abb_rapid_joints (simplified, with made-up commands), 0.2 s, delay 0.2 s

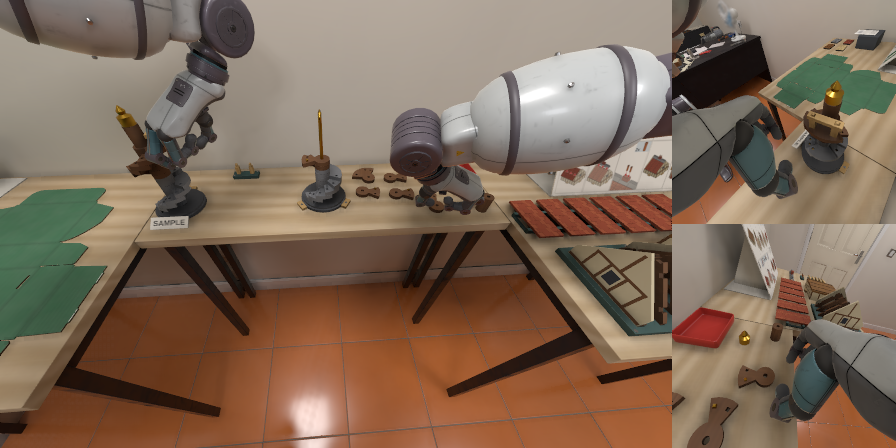R joints 146 47 -121 121 -104 107 0, 661 -296 36, 28 -8 -96, -24 -97 2, 26, tips 25 26 133, 25 91 135, 9 54 93. L joints 159 34 -126 96 112 -108 -153, 721 276 164, 24 24 -94, 86 -50 10, 26, tips 24 -26 133, 25 -90 135, 9 -54 93. Torso joints 283. Base. Camera 256 -5 431, 68 -4 -73, -6 -100 0
T_ROB_R: MoveAbsJ [146.0,46.7,-120.7,121.5,-104.2,106.6,0.4], v10, fine, tool0;
T_ROB_R: g_MoveTo 26.1;
T_ROB_R: Set_thumb [24.5,26.0,132.9];
T_ROB_R: Set_index [24.7,91.0,135.2];
T_ROB_R: Set_middle [8.7,54.2,93.1];
T_ROB_L: MoveAbsJ [159.0,33.6,-126.5,96.3,112.3,-107.8,-152.8], v10, fine, tool0;
T_ROB_L: g_MoveTo 25.9;
T_ROB_L: Set_thumb [23.9,-26.0,133.4];
T_ROB_L: Set_index [24.7,-90.3,135.3];
T_ROB_L: Set_middle [8.7,-54.4,92.9];
Set_torso [282.9];
Set_base [0.0,0.0,0.0];

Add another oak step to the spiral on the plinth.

T_ROB_R: MoveAbsJ [144.1,45.8,-121.1,117.5,-105.9,105.0,-1.3], v150, fine, tool0;
T_ROB_R: g_MoveTo 26.9;
T_ROB_R: Set_thumb [24.6,25.9,132.9];
T_ROB_R: Set_index [24.4,91.3,134.9];
T_ROB_R: Set_middle [8.8,54.2,93.2];
T_ROB_L: g_MoveTo 25.7;
T_ROB_L: Set_thumb [23.8,-26.0,133.4];
T_ROB_L: Set_index [24.8,-91.0,135.3];
T_ROB_L: Set_middle [8.7,-54.6,92.4];
